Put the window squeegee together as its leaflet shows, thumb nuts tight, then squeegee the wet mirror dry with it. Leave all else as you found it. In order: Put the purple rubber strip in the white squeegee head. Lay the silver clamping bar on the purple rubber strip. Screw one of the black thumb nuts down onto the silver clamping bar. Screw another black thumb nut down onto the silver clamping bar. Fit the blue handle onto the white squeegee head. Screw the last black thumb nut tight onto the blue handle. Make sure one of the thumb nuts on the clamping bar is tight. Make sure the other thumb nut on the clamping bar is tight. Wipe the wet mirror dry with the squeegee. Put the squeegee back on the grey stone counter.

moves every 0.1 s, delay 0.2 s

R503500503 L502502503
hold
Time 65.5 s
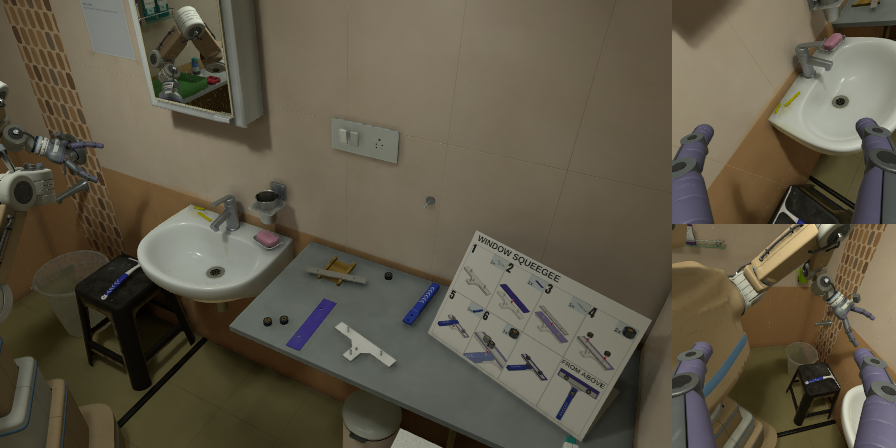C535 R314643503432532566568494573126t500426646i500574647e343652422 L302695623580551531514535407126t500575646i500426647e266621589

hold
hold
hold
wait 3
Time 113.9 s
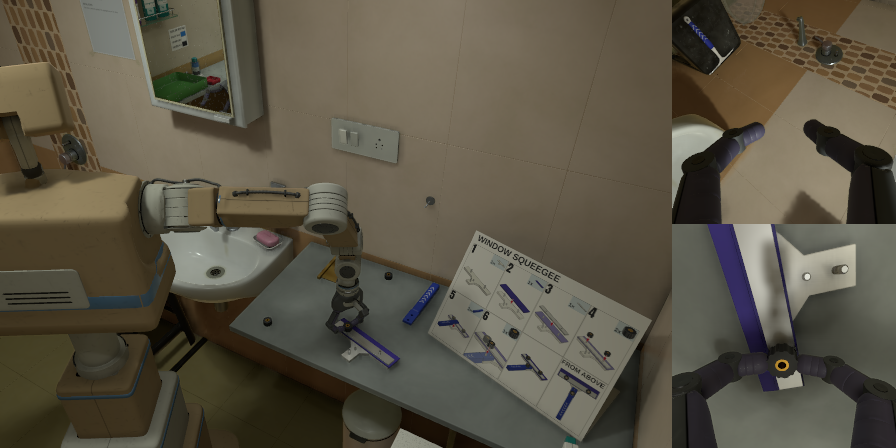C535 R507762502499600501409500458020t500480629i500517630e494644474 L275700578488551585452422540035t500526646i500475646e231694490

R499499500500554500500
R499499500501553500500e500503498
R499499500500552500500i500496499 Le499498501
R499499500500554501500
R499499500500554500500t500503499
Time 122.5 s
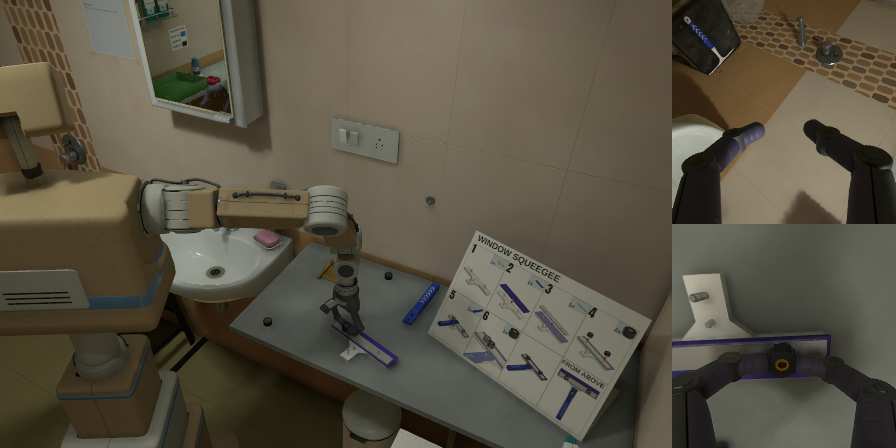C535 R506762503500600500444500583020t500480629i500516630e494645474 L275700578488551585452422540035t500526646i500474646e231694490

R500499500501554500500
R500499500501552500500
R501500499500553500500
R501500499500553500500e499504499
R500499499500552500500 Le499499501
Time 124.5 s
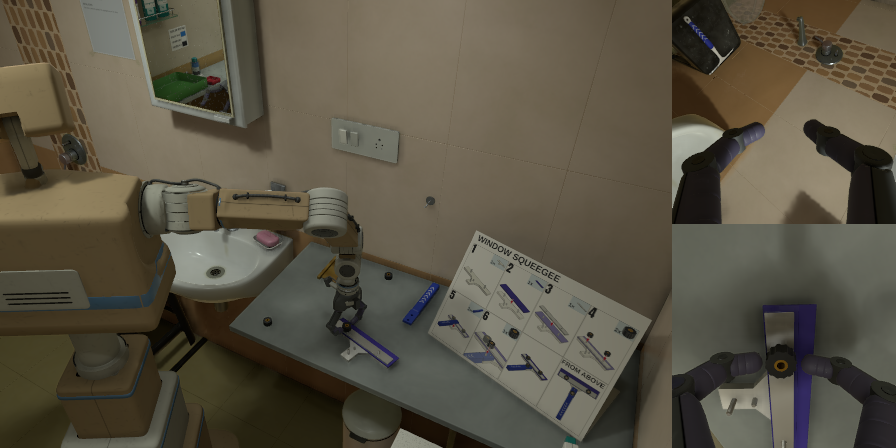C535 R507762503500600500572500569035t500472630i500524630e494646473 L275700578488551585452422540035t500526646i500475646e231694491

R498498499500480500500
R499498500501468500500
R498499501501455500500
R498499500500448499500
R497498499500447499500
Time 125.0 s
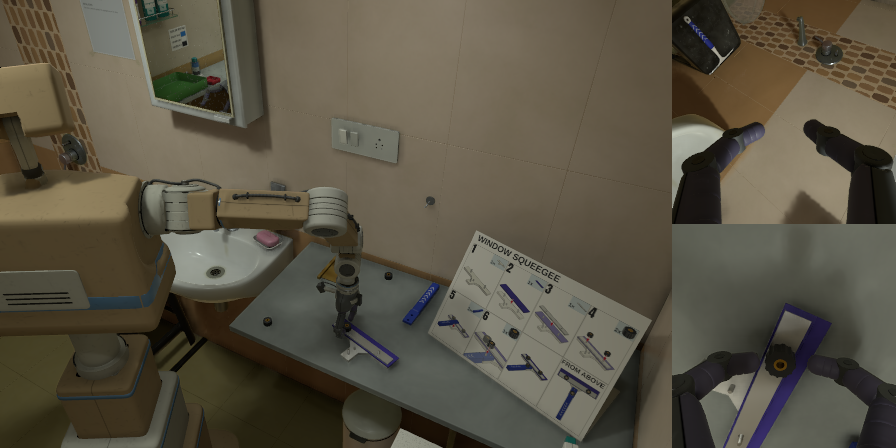C535 R507761503499600501532500595039t500472630i500527630e494646473 L275700578488551585452422540035t500526646i500475646e231694491

R497498499500447500500
R498498499500446500500
R498499499500447500500
R497499499501447500500e500501498 Le502500500
R498498498501447500500
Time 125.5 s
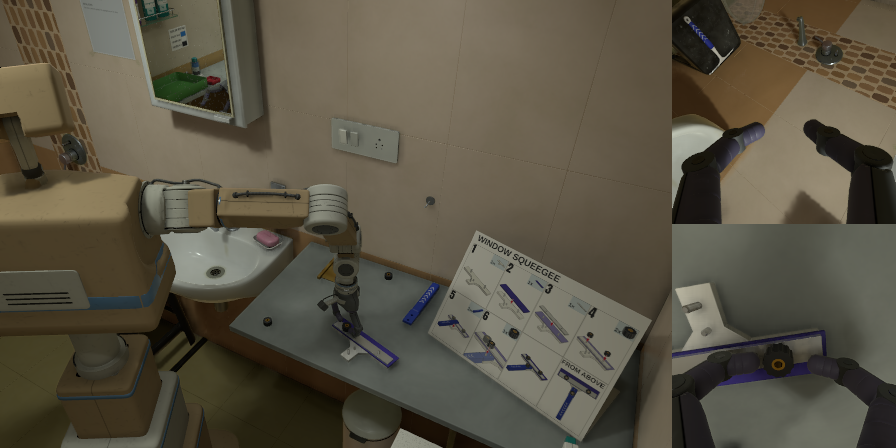C535 R506761503500600500437499578039t500472630i500527630e494645474 L275700578488551585452422540035t500526646i500475646e231694490

R499498497500447499500
R498499497500448499500
R498498498500446500500
R499498498500447500500
R500499498501447499500
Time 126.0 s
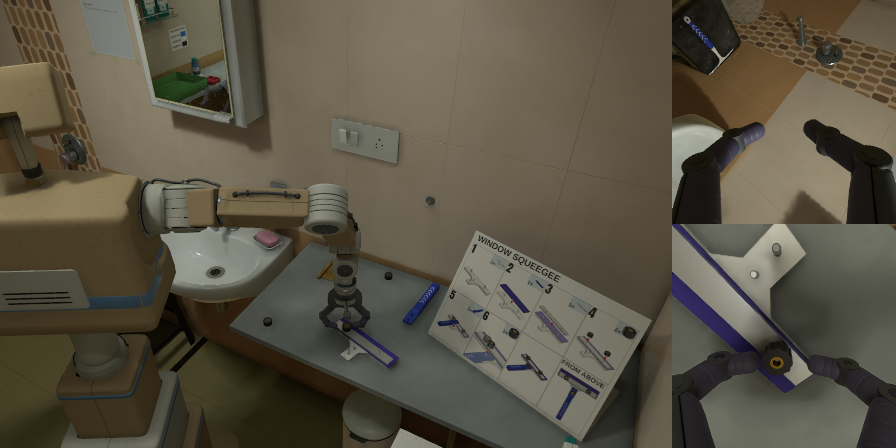C535 R505761503499600500401499488039t500472630i500527630e494644474 L275700578488551585452422540035t500526646i500475646e231694490

R500499498501447499500
R500498497500447500500
R500498498500448500500
R501498499501447500500
R501498499501448499500e501501499
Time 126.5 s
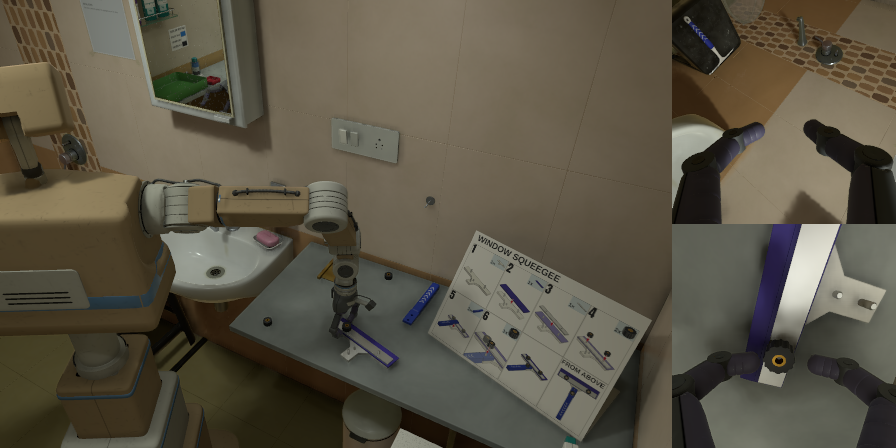C535 R505761502499600500458500409039t500472630i500527630e494644475 L275700578488551585452422540035t500526646i500475646e231694490

R501498499500447499500
R500499499500446500500
R500500499500447500500
R501500500501447500500
R501500500501450500500
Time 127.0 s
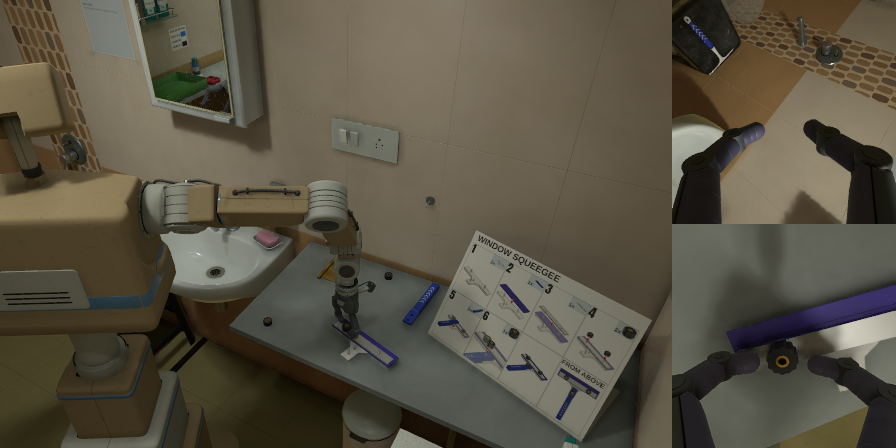C535 R506762502499600500553500415039t500472630i500527630e494643475 L275700578488551585452422540035t500526646i500475646e231694490

R500499500500469499500
R499498499500489499500
hold
R499499499
Rt500506500i500495500
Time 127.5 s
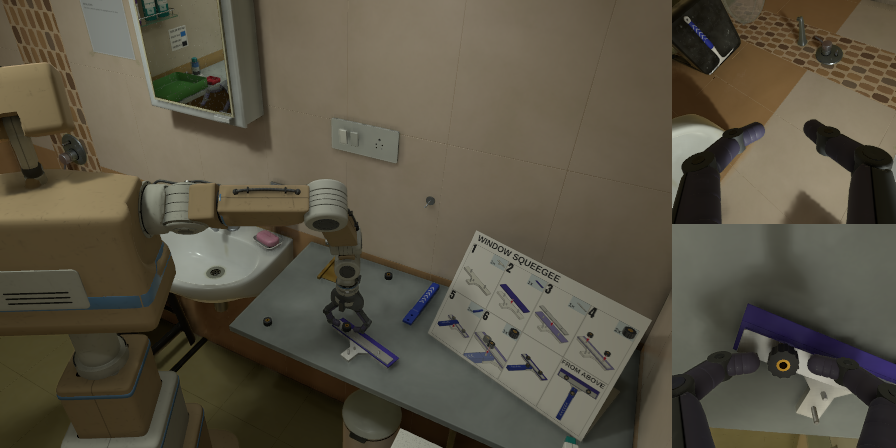C535 R507762502500600500591500458039t500472630i500527630e494643476 L275700578488551585452422540035t500526646i500475646e231694490

Ri500490500
R499498499i500496500
Ri500495500
Rt500501500
Rt500502500
Rt500503500
Rt500500499i500498499
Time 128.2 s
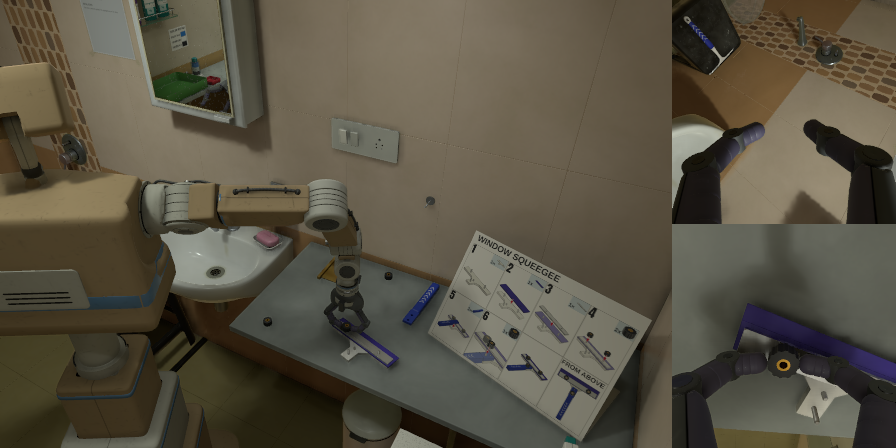C535 R507762502500600500591500458024t500478630i500519630e494643476 L275700578488551585452422540035t500526646i500475646e231694490

Rt500504497i500490495
Rt500509495i500483491
R499498499500504500500t500510495i500484491
R499499499500523500500t500511496i500485493
R499499499500543500500t500509497i500487495
R499499499500552500500t500507497i500489495
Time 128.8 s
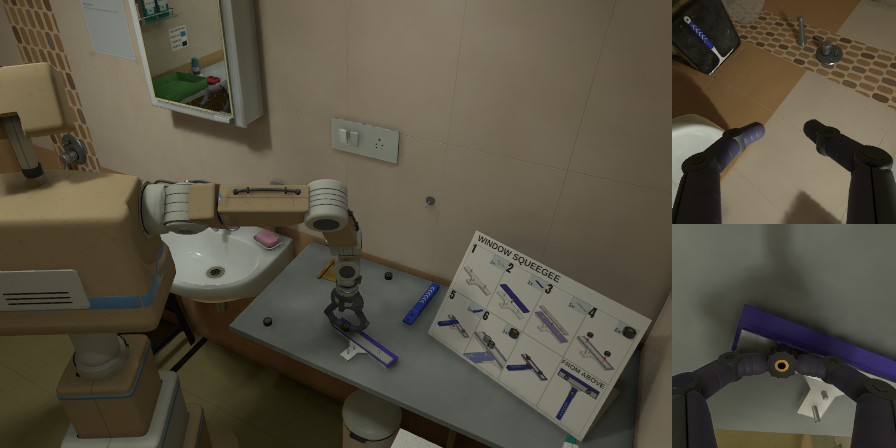C535 R507762502500600500588500452019t500480629i500516629e494643476 L275700578488551585452422540035t500526646i500475646e231694490

R499499499500553500500t500506498i500490496e501502497
R499499499500553500500t500504498i500493497 Le499498501
R498499498500553500500t500503499i500495498
R498499499500553500500t500502499i500496498
R498499499500553501500i500497499
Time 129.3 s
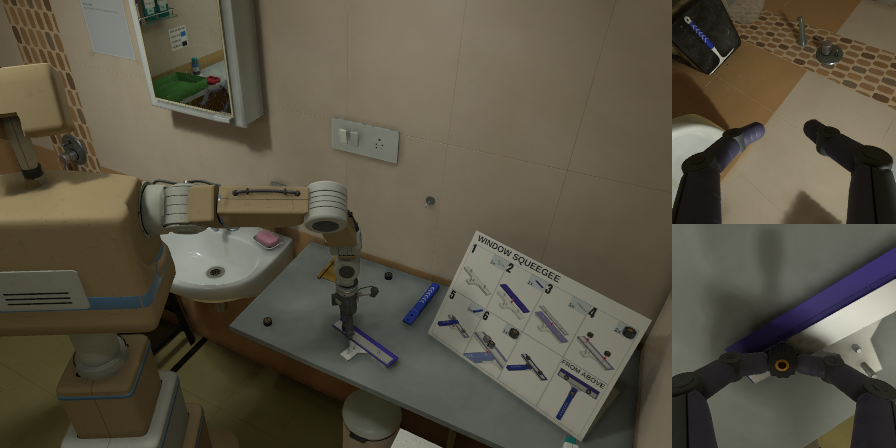C535 R506762502500600500509500400019t500480629i500516630e494644475 L275699578488551585452422540035t500526646i500475646e231695490

R498499499500553501500i500497499e501504498
R499499499500554500500 Le500501500
R499499500500553500500
R499499500500552500500i500496498
R499499500500553500500
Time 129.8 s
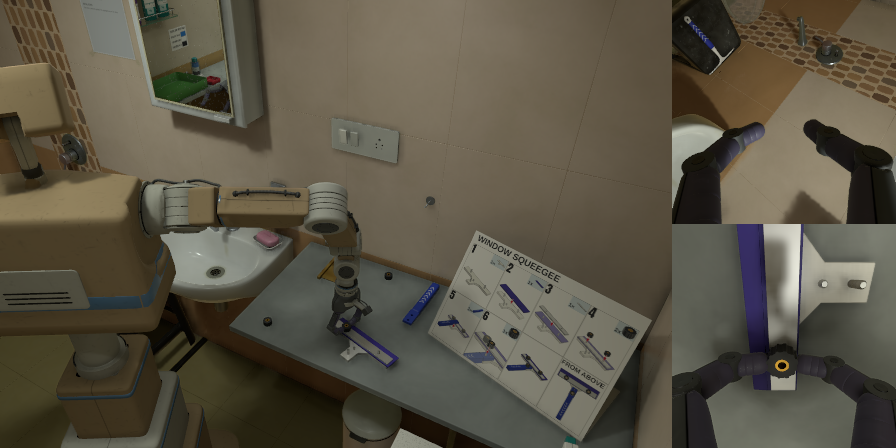C535 R506762502500600501420500440020t500480629i500517630e494644475 L275699577488551585452422540035t500526646i500475646e231694490

R499499500500554500500t500503499
R499499500500552501500i500495498
R499499500500553501500t500504499e500504499
R499499500500554500500 Le500500500
R499499499500554500500
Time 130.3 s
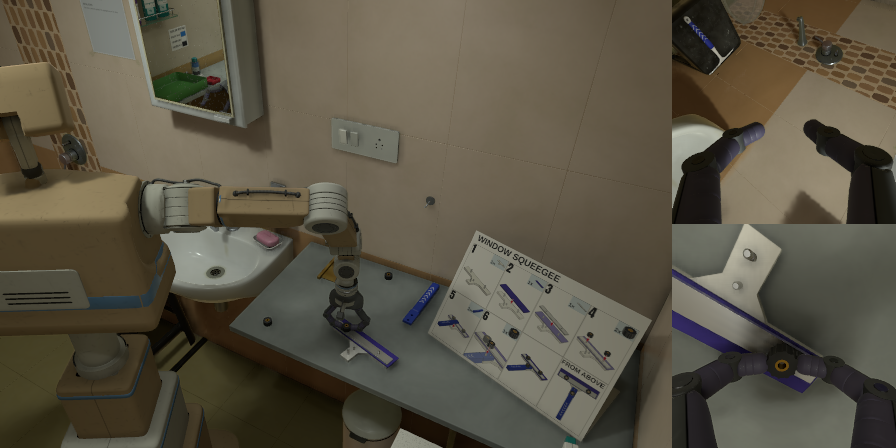C535 R506762503499600501406499535020t500480629i500516630e494645475 L275700578488551585452422540035t500526646i500475646e231694490

R499499499500554500500
R500499499500554501500t500503499e499504499
R500499499500553501500
R500499499500552500500
R500499499500553500500
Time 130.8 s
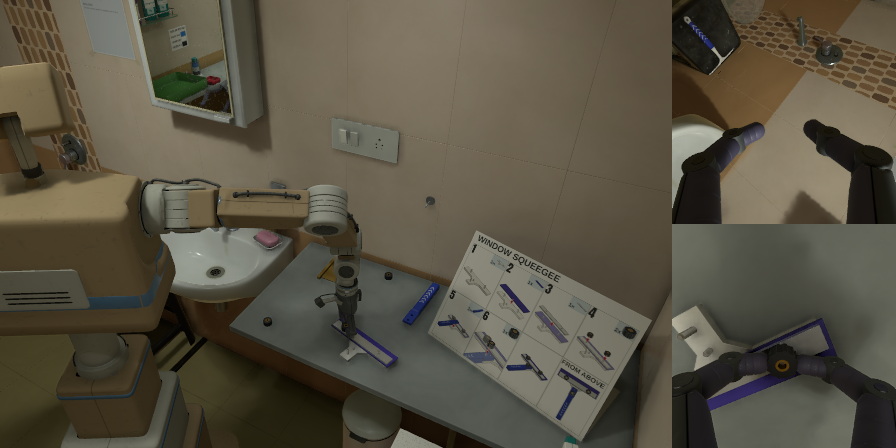C535 R506762503499600501481499598020t500480629i500517630e494645474 L275700578488551585452422540035t500526646i500474646e231694490

R500499499500554500500
R500499499500554500500
R500499499500553500500
R500499499500553500500e499504498
R500499499500549500500 Le499498500
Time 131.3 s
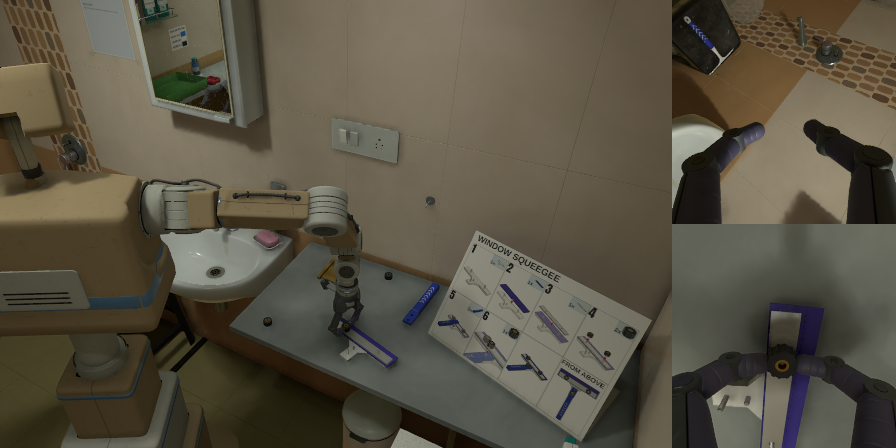C535 R506762503500600500573500568020t500480629i500517630e494646474 L275700578488551585452422540035t500526646i500475646e231694491

R500499499500530500500
R499499499500511500500
hold
R499499499
Rt500502499i500496499
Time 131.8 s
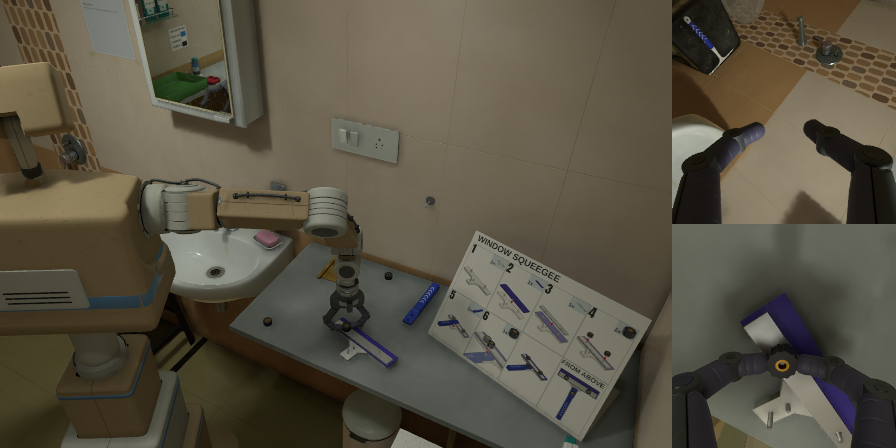C535 R507762502500600500599500517020t500480629i500517630e494646473 L275700578488551585452422540035t500526646i500475646e231694491

R499498499500497500500t500501500i500499500
R499498499500492500500t500499500i500501500
R499497499500475500500t500497500i500503500
R499497500500457500500t500495500i500505500e499501499
R499497500501449500500t500492501i500509500
R499497500501447500500t500495500
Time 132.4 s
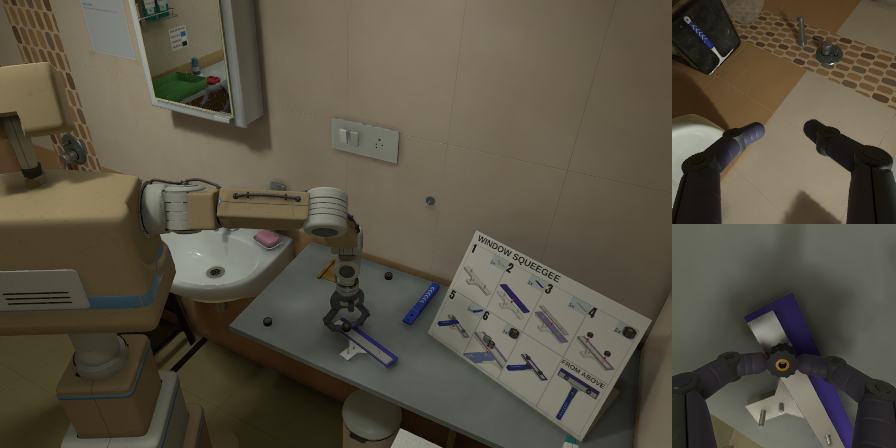C535 R507762503500600500594500535023t500479630i500518630e494646473 L275700578488551585452422540035t500526646i500475646e231694490

R498497500500447499500t500498500
R498498501500448499500
R498499500500447500500
R498499500500448500500
R498498500500446500500
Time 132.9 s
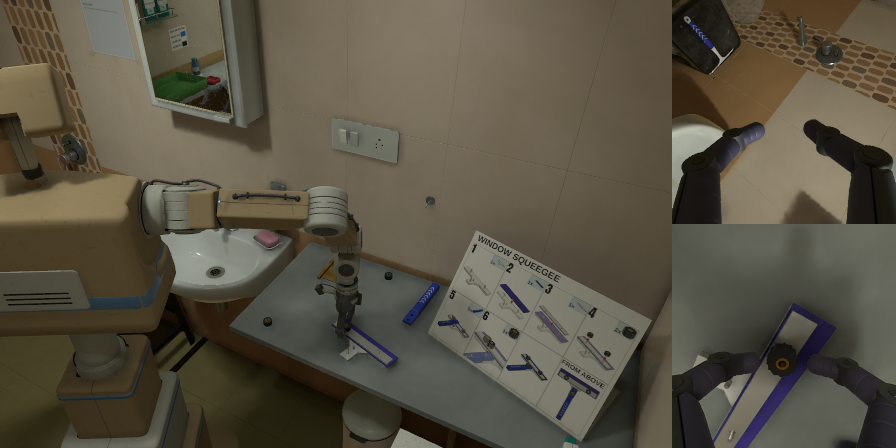C535 R506761503500600500522500598038t500472630i500527630e494645473 L275700578488551585452422540035t500526646i500475646e231695490

R498498499500446500500
R498499498501448500500
R498499499501448500500
R498498498500447499500e500501498 Le501500499
R498498499500447499500
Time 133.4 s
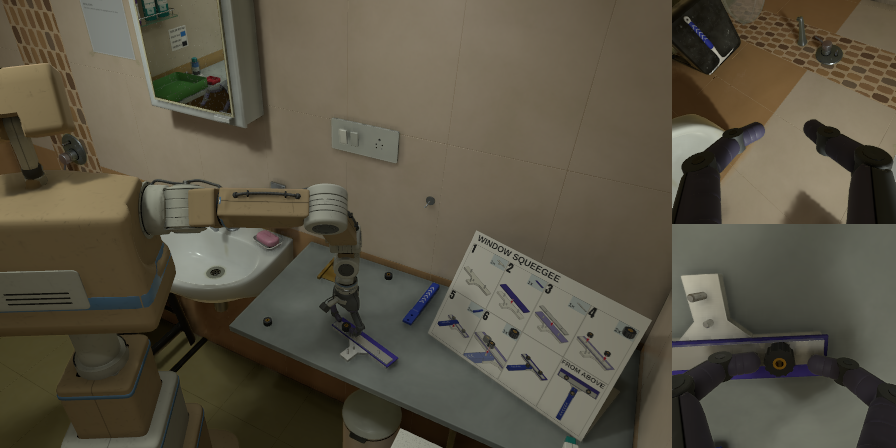C535 R506762503499600500430499571038t500472630i500527630e494645475 L275700578488551585452422540035t500526646i500475646e231695490

R499498498500446500500
R499499497500447500500
R499499498501448500500
R499498498501447499500
R500498498500448499500
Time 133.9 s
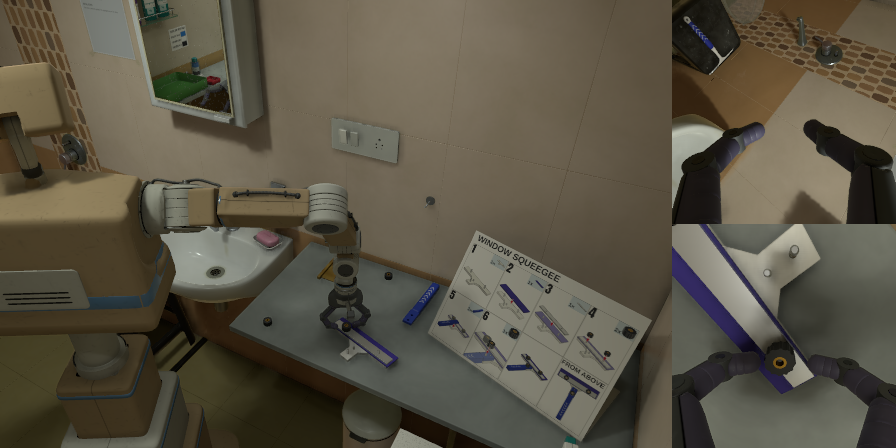C535 R505762503499600500402499478038t500472630i500527630e494644474 L275700578488551585452422540035t500526646i500475646e231695490

R500498499500448500500
R500499498500446500500
R500499498501446500500
R500498499501447500500
R500498499500447499500
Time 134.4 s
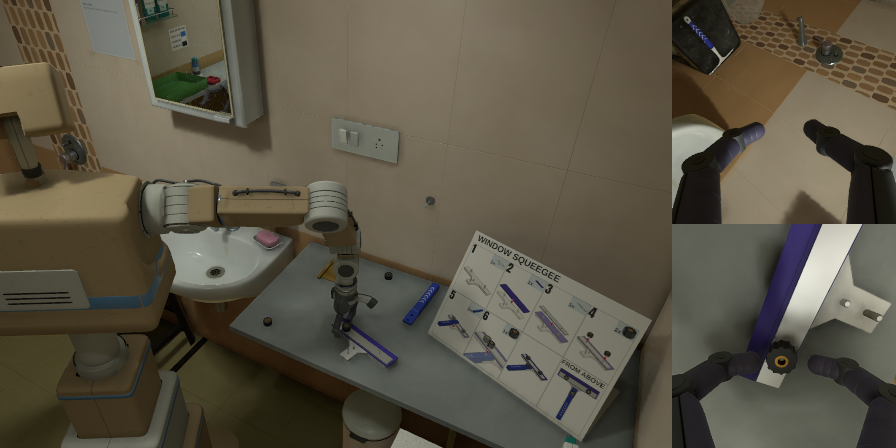C535 R506762502499600500467500406038t500472630i500527630e494644475 L275700578488551585452422540035t500526646i500475646e232695490

R500499499500448499500e501501499
R500499499501447500500 Le498497501
R501499499501448500500
R501500500500451499500
R499500500500470500500
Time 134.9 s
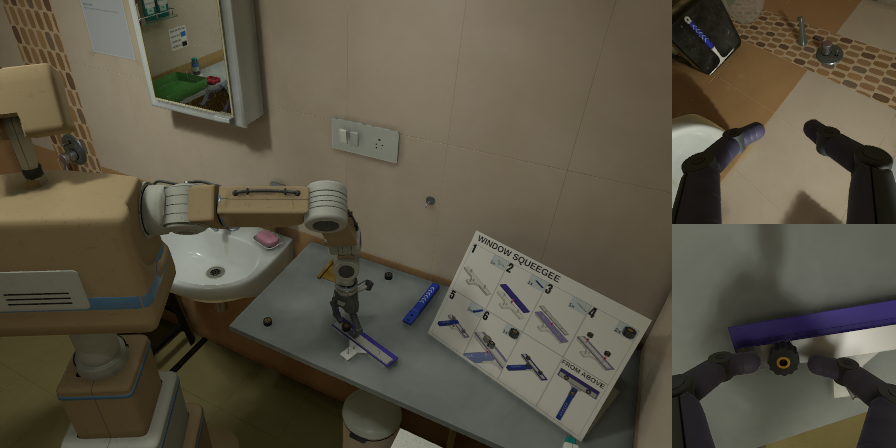C535 R506762502499600500561501421038t500472630i500527630e494644475 L275700577488551585452422540035t500526646i500474646e231694490

R499499499500489500500
hold
R499498499
Rt500507500i500495500
hold
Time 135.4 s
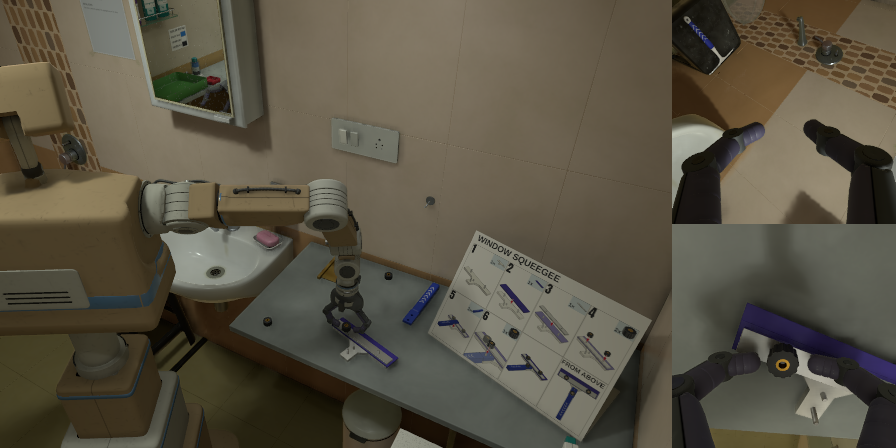C535 R506762502500600500591500458038t500472630i500527630e494644476 L275700578488551585452422540035t500526646i500475646e231694490

hold
Ri500495500
Ri500495500
Rt500501500i500495500
Rt500503500i500495500
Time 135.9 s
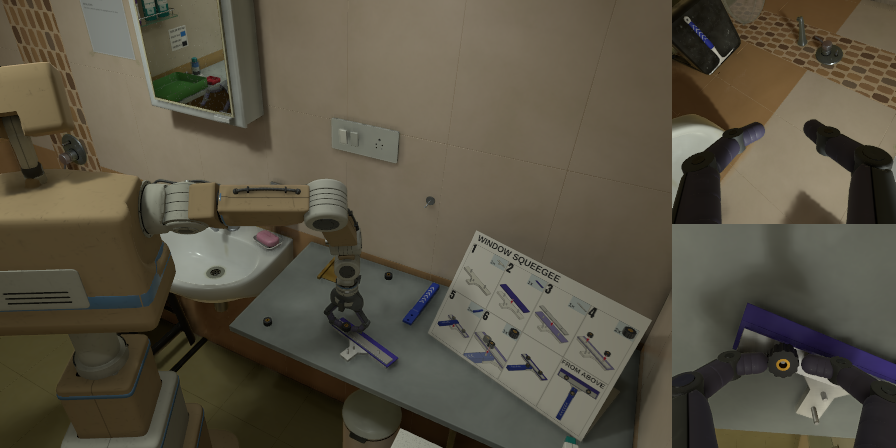C535 R506762502500600500591500458025t500479630i500521630e494644476 L275700578488551585452422540035t500526646i500475646e231694490

Rt500499500i500495500
Rt500505497i500490495
Rt500513492i500480487
R499499499500503500500t500519488i500473480
R499499499500522500500i500474481
R499499499500543500500t500520489i500472481
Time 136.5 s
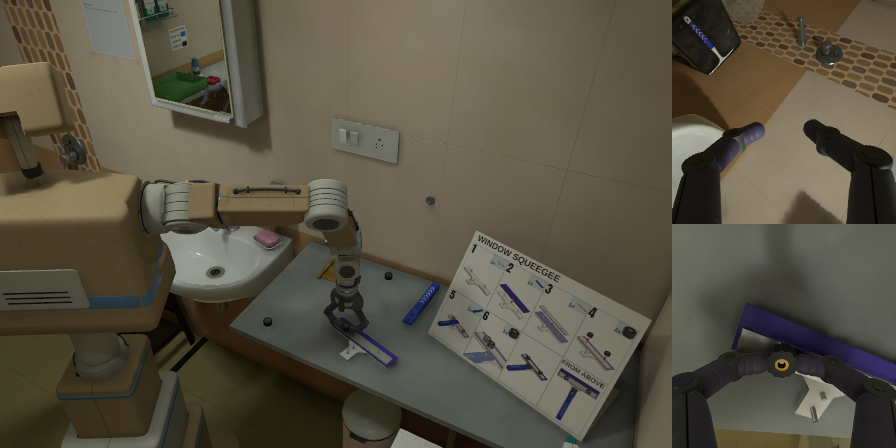C535 R506762502500600500591500458019t500480629i500516630e494644476 L275700578488551585452422540035t500526646i500475646e231694490

R498499498500551500500e501502497
R498499498500553500500 Le500501501
R498499498500552500500t500519488i500471480
R499499499500552500500
R498499499500552500500
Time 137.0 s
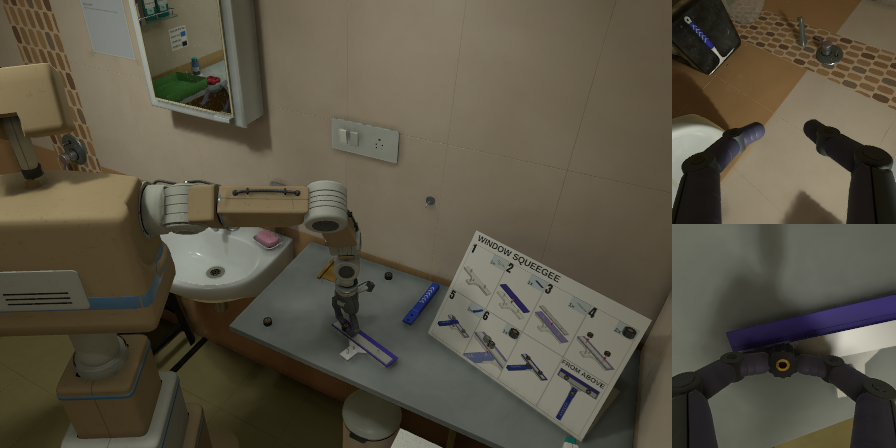C535 R506762502500600500539500408018t500482629i500516630e494644476 L275700577488551585452422540035t500526646i500474646e231694491

R498499499500551500500
R498499499500551501500
R498499500500552501500
R498499500500551500500e500503497 Le500500500
R499499500500552500500
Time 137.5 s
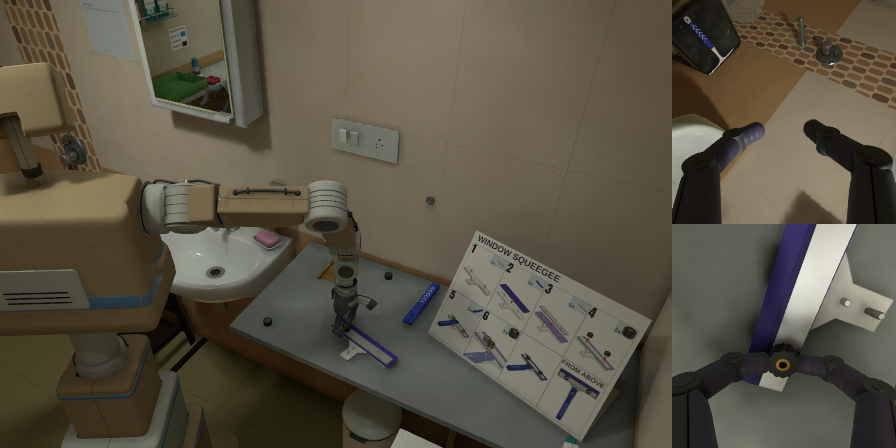C535 R506762502499600500444500417018t500482629i500516630e494644476 L275700578488551585452422540035t500526646i500475646e231694491

R499499500500551500500
R499500500500552500500
R499501500500552500500
R499501500500551500500
R499502500500552500500
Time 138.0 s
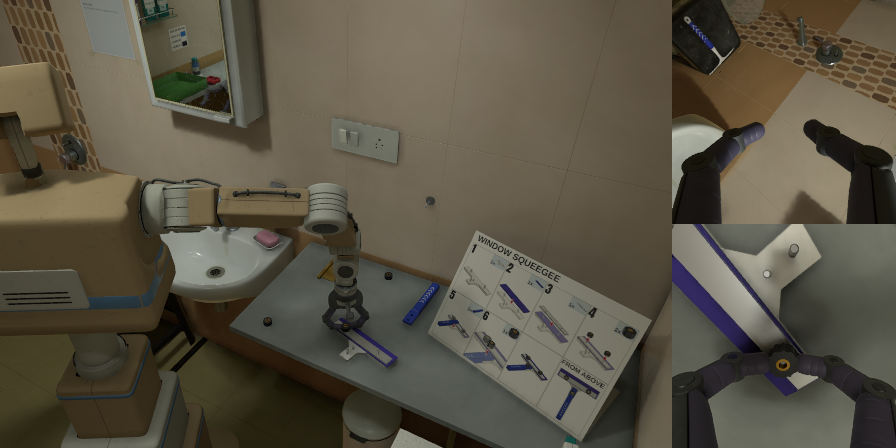C535 R506762503500600500400500500018t500482629i500516630e494645475 L275700578488551585452422540035t500526646i500475646e231694491

R499502500500549500500
R499502501500541501500
R499502501500530501500
R499502501500516500500
hold
